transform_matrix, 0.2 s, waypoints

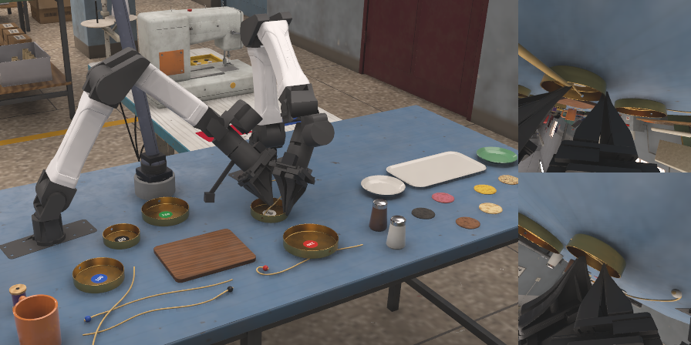R 245 165 23, 54 50 -68, -82 14 -55, 0. L 301 175 21, 24 -59 -77, 92 40 -2, 2. Camera 1367 -749 782, -71 56 -43, 61 79 1
right matrix: 0.179 -0.821 0.542 0.245 -0.855 0.143 0.499 0.165 -0.487 -0.553 -0.677 0.023; gripper: 0.000
left matrix: -0.319 0.916 0.243 0.301 0.700 0.401 -0.591 0.175 -0.639 -0.018 -0.769 0.021; gripper: 0.002

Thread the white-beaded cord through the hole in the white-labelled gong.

right matrix: 0.179 -0.821 0.542 0.245 -0.855 0.143 0.499 0.164 -0.487 -0.552 -0.677 0.023
left matrix: -0.316 0.917 0.243 0.301 0.700 0.399 -0.592 0.175 -0.640 -0.017 -0.768 0.021; gripper: 0.000
